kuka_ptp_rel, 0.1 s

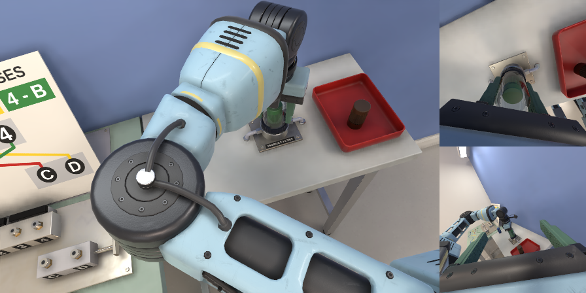R joints 82 36 -14 142 -105 65 28, 414 -85 343, 46 88 -8, 87 -47 -13, 110. L joints -39 124 68 104 99 -82 -166, 513 320 65, 0 0 -100, -51 -86 0, 49. Torso joints 343. Base. Camera 161 432 569, 52 3 -85, -20 -97 -15

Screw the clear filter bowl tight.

L: GRIP(64.3)
